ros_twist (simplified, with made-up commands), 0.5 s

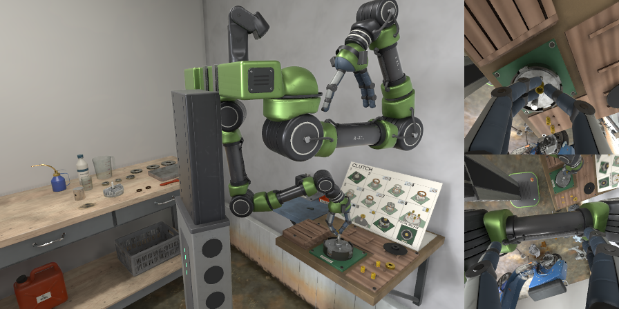R 261 -219 1487, 0 0 -100, 100 0 0, 126, tips 0 -75 146, 12 74 147, -12 74 147. L 464 9 931, 0 0 -100, 95 -31 0, 3, tips 0 11 146, 12 -8 146, -12 -10 147. Base. Camera -311 -839 1576, 34 90 -27, 93 -36 -4

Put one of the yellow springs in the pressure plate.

right_twist: {linear: {x: 0.000, y: -0.001, z: 0.000}, angular: {x: 0.00, y: 0.00, z: 0.00}}
right_gripper: {position: 0.126}
right_thumb: {thumb_x: 0.000, thumb_y: 0.000, thumb_z: 0.000}
right_index: {index_x: 0.000, index_y: 0.000, index_z: 0.000}
right_middle: {middle_x: 0.000, middle_y: 0.000, middle_z: 0.000}
left_twist: {linear: {x: 0.001, y: 0.000, z: -0.004}, angular: {x: 0.00, y: 0.00, z: 0.00}}
left_gripper: {position: 0.000}
left_thumb: {thumb_x: 0.000, thumb_y: 0.000, thumb_z: 0.000}
left_index: {index_x: 0.000, index_y: 0.000, index_z: 0.000}
left_middle: {middle_x: 0.000, middle_y: 0.000, middle_z: 0.000}
cmd_vel: {linear: {x: 0.000, y: 0.000}, angular: {z: 0.000}}
